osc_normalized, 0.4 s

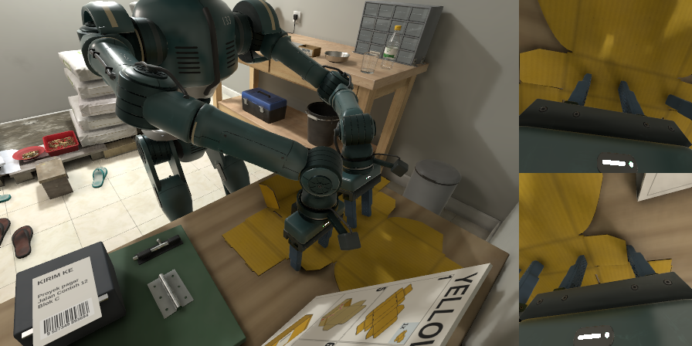R 599 -77 837, 0 8 -100, 0 -100 -8, 72. L 602 91 837, 31 0 -95, 1 -100 0, 50. Base. Camera 797 -392 1286, -61 53 -59, 64 77 3

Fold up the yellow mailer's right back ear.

[0.001, 0.013, 0.130, 0.161, -0.001, -0.003, -0.23, 0.000, 0.000, 0.000, 0.000, 0.000, 0.000, 0.09, 0.000, 0.000, 0.000]
